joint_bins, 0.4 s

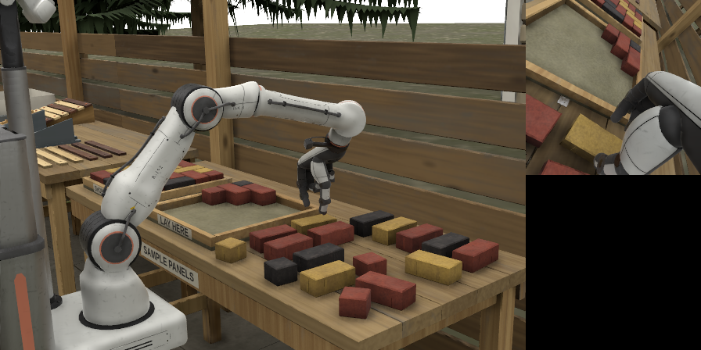R joints 10 32 72 9 95 -130, 677 25 90, 0 0 -100, 13 99 0, 38, tips 21 25 177, 21 107 178, 9 62 105, -14 57 94, -30 56 84. Torso joints 352. Base. Camera -466 -1337 630, 56 79 -25, 81 -59 -3

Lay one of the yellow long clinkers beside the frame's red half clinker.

128 132 140 137 111 127 70 128 128 128 128 128 128 128 128 128 128 128 128 128 128 128 128 128 128 128
